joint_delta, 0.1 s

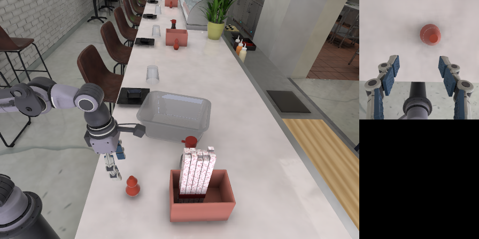R joints 46 -3 78 0 82 -1, 281 -285 1179, 10 -9 -99, -71 -70 -1, 63. Camera 100 -630 1670, 61 47 -64, 66 -75 8

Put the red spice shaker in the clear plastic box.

R513527499498495507500
